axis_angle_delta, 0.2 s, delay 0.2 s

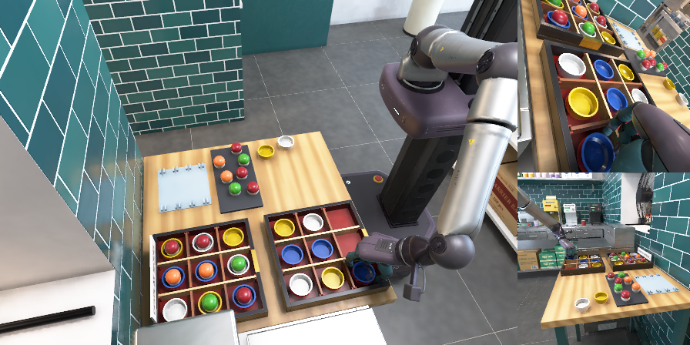R 360 497 37, 0 0 -100, 76 -65 0, 38, tips 15 10 124, 15 83 125, 6 43 73, -10 40 64, -22 40 57. Base. Camera 659 815 831, -8 -64 -77, -99 13 0

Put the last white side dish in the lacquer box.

position: 0.3 -1.3 3.0; rotation: -0.04 0.03 -1.00 2.0; gripper: 4.0; thumb: 0.0 -0.2 0.0; index: 0.0 0.3 0.0; middle: 0.0 0.0 0.1; ring: 0.0 0.0 0.2; little: 0.1 -0.1 0.2
base: 0.0 0.0 0.0
